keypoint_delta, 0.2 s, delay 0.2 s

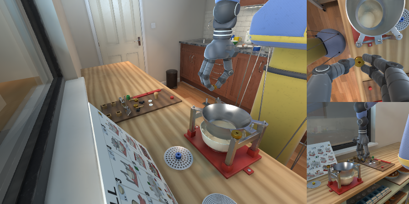R 240 251 568, 0 100 1, -98 0 -19, 15, tips 0 -19 176, 15 20 178, -15 18 177. Base. Camera 455, -3 49 87, 100 6 0

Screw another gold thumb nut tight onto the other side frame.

R506503489486500496516500502t500510496i500491497m500493498
